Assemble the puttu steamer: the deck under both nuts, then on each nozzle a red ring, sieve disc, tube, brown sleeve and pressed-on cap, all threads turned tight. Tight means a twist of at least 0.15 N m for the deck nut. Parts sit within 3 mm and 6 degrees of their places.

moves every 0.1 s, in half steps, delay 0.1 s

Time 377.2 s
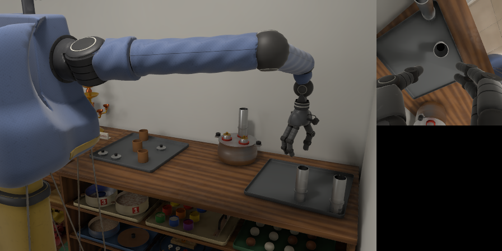C519 R618652603500600501414501450074t500451677i515547678m485548678e556536517

R506542474e502524503
R499534491
R496518498
hold
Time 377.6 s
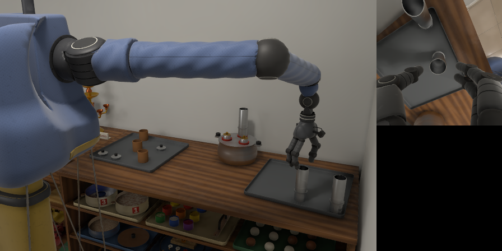C519 R619662598500600500414500450074t500451677i515547678m485548678e556540516

hold
hold
hold
hold
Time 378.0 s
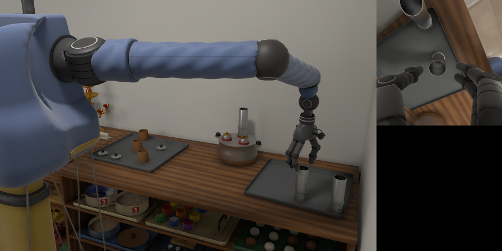C519 R619662598501600500414501450074t500451677i515547678m485548678e556540516

hold
R497496500
R497496502
hold
hold
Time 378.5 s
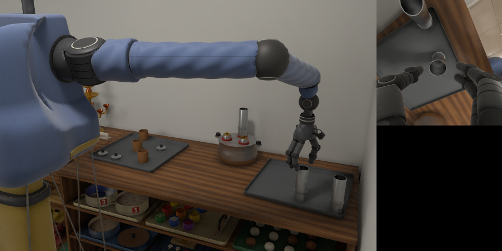C519 R619662599501600500414501450074t500451677i515547678m485548678e556540516

hold
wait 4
R497512500t500504495i500496495m500496495
R499528498t500505494i500495494m500495494
R499538498t500506493i500495493m500495493e505520521
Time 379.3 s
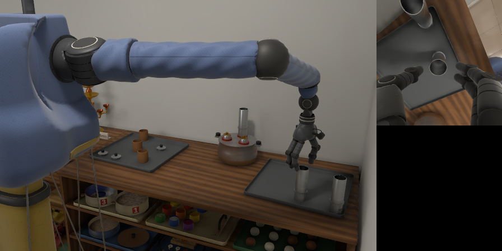C519 R620664599501600500414501450069t500453674i515545676m485545676e557540517

R497540500t500505492i500496492m500495492
R497536500t500505493i500496493m500496493
R497526500t500503494i500496492m500496492
R497514500i500496493m500496493
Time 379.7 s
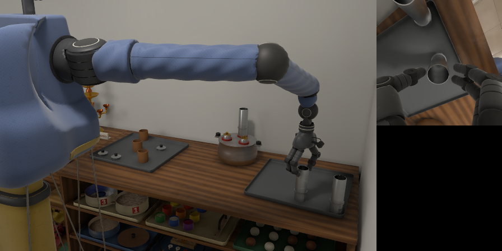C519 R620673599500600500414500450055t500460665i515538667m485538667e557543520

R496506498t500501498i500496495m500496495
Rt500501497i500495497m500495497
R497498500t500503496i500495499m500496499
Rt500503496m500496499
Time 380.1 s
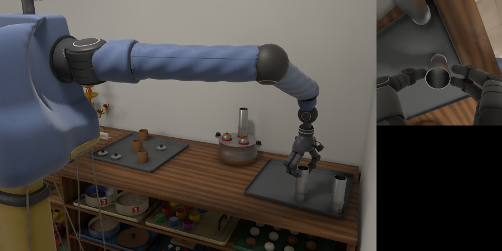C519 R620675599501600500414501450049t500462661i515533661m485533660e557544520

Rt500504499i500494500m500495500
Rt500504500i500495500m500495500
Rt500499501i500500499m500495500
Rt500501500i500499499m500499499
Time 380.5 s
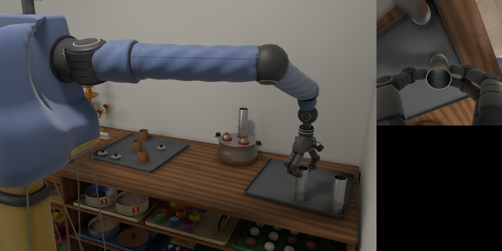C519 R620675599501600500414501450042t500465659i515529661m485529661e557544520

Rt500504498i500497498m500498498
Rt500508497i500494498m500496498
Rt500508497m500495498
Ri500494498
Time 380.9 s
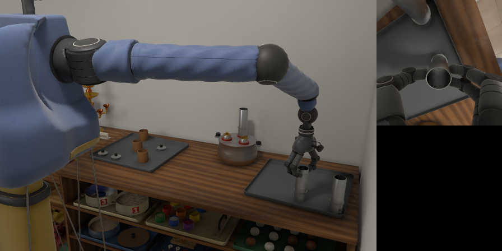C519 R620675599501600500414501450040t500466659i515529660m485528660e557544520

R497488500
R496482501m500495498
R494472502
R491464504500498500500
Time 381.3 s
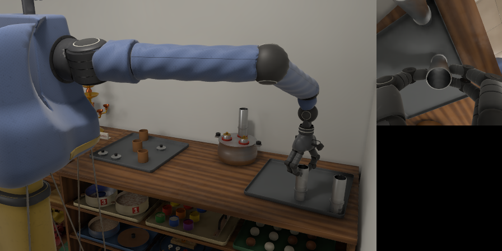C519 R620672599501600500414501450040t500466659i515529660m485528660e557543519

R483450520
R471440541500496500500
R456436569498494501500
R444440586498492501500
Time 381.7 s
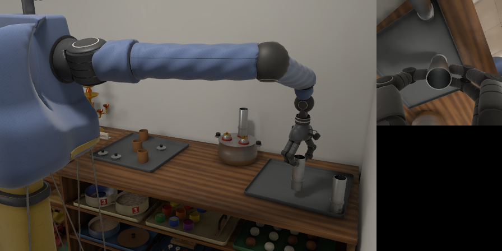C519 R613660610501600500416501446040t500466659i515529660m485528660e557541520

R438444598498490501500e510476565
R436450602500488500500e509474570
R434454603500486500500e508472578
R434460600501486502500e506478575
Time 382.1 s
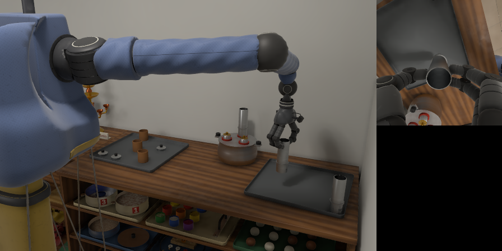C519 R600650632501600500421501439040t500466659i515529660m485528660e559535533

R434460603501486502500e503478579
R434460603500486500500
R434460606500484500500
R432462604501484502500
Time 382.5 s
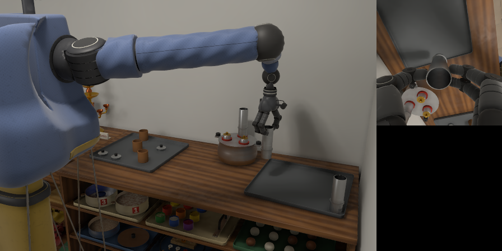C519 R588644651501600500427501432040t500466659i515529660m485528660e559530550

R434462603501486502500e492480595
R434462603500486500500e487472601
R434460606500484500500e480456604
R434462603500486500500e474454603
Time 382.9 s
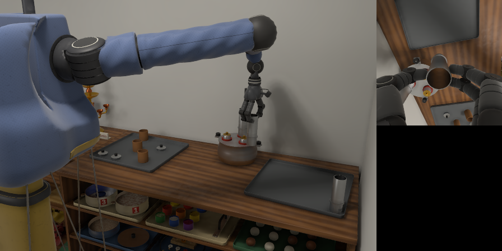C519 R574637674500600500435500424040t500466659i515529660m485528660e556522570

R434464603501486502500
R434470603501488502500
R436480599500490500500
R442490590502490499500
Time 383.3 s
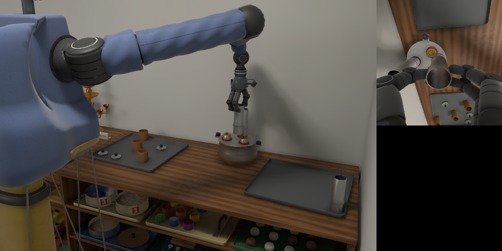C519 R561631696500600499442499418040t500466659i515529660m485528660e550517591

R450504574502492499500
R462516553e478508561
R477526529501498502500e487514539
R491526511e495520521
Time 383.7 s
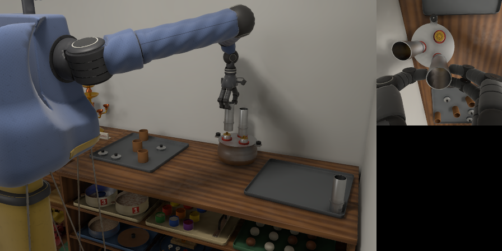C519 R553635708500600499445499416040t500466659i515529660m485528660e545518603

R496518501e500520510
R496502498502500499500e501512504
R496494498
hold
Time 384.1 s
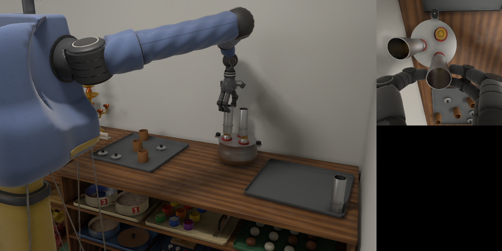C519 R553638708500600500446500416040t500466659i515529660m485528660e545520604

hold
hold
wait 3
R498496497
hold
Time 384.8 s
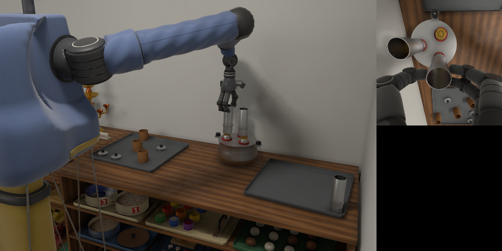C519 R553638708500600500446500416040t500466659i515529660m485528660e546520603

hold
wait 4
R494496499
R493496500t500507497i500495499
R492498503
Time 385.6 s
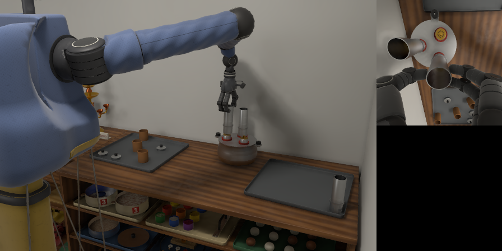C519 R553638708500600500446500416040t500466659i515529660m485528660e546520603

R494500502
R496504501
R496504498
R496506498
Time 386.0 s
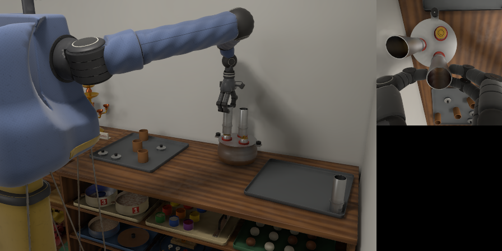C519 R552639709500600500446500416040t500466658i515529660m485529660e545521604

R497506500
R496506501
R496506501
R496508498
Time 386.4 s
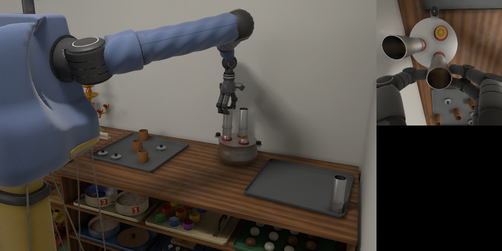C519 R552641709500600500446500416040t500466658i515529660m485529660e545522605

R498508497
R498508497
R497506500
R497506500
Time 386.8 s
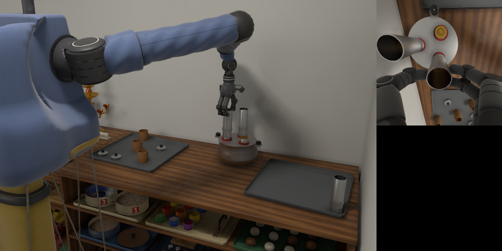C519 R552644709500600500446500416040t500466658i515529660m485529660e546523605

R497506500
R496508498
R496506498
R497494500
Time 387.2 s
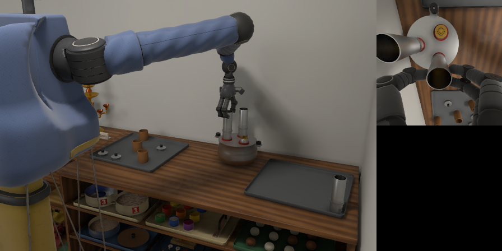C519 R552646709500600500446500416040t500466658i515529660m485529660e546524605

R499494498
hold
hold
hold
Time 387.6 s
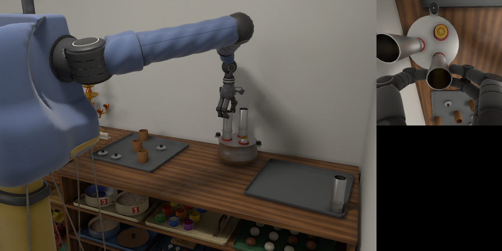C519 R552646709500600500446500416040t500466658i515529660m485529660e546524605

hold
Rt500505498
R496494498t500502499i500498499m500498499
R496492498t500499500i500501500m500501500
R497490500t500498500i500502500m500502500
R497488500t500497500i500503500m500503500
R496482498t500497502i500504500m500504500
